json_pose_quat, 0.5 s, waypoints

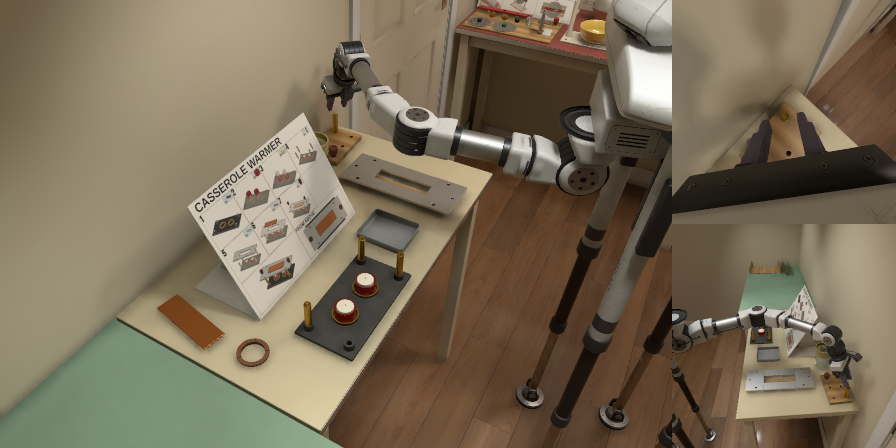R 878 -369 121, 28 -35 -90, -77 -63 1, 36. Base. Camera 479 1130 1011, 20 -72 -66, -97 -25 -1
{"arm": {"position": [0.878, -0.369, 0.121], "rotation": [0.100, 0.880, -0.417, 0.204], "gripper": 0.036}, "base": [0.000, 0.000, 0.000]}

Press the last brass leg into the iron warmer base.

{"arm": {"position": [0.887, -0.379, 0.115], "rotation": [0.097, 0.879, -0.418, 0.208]}}
